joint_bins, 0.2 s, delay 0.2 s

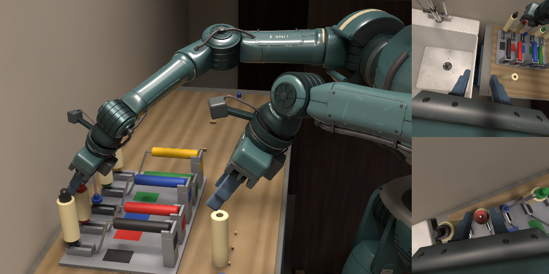R joints 93 26 -111 55 -110 65 79, 691 -303 149, 41 -35 -84, -64 -77 0, 39. L joints 123 39 -110 109 -84 56 35, 506 84 323, 44 -31 -84, -58 -82 0, 44. Torso joints 476. Base. Camera 758 752 807, -29 -83 -48, -94 34 -2

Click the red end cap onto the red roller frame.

134 131 130 134 130 134 126 90 128 128 128 128 128 128 128 102 128 128 128 128
